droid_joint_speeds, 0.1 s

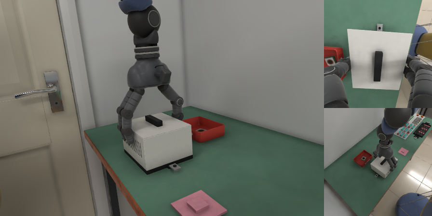R joints 130 12 -112 123 -58 26 14, 545 81 78, 0 0 -100, -99 -12 0, 124, tips 0 -74 176, 15 72 178, -15 72 178. Torso joints 512. Camera 363 -451 277, 35 90 -25, 92 -38 -8

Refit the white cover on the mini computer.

[0.00, 0.00, 0.00, 0.00, 0.00, 0.00, 0.00, 0.17, 0.000, -0.014, -0.001, 0.000, 0.014, -0.001, 0.000, 0.014, -0.001, 0.000]
